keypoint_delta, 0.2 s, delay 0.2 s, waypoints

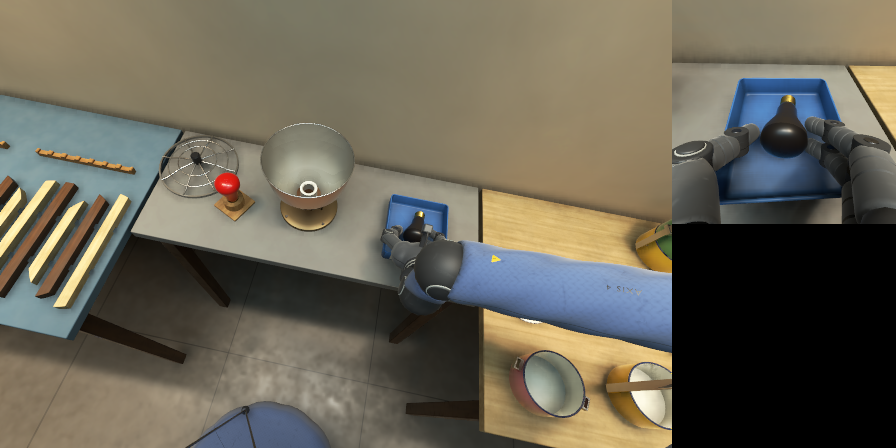R 238 742 369, 21 64 74, 96 0 -28, 57, tips 0 -43 176, 15 36 178, -15 37 178. Base. Camera 779, 5 88 47, 100 -6 0

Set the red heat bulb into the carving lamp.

R500500500489500503511500497t500498500i500509500m500508500 B500500500
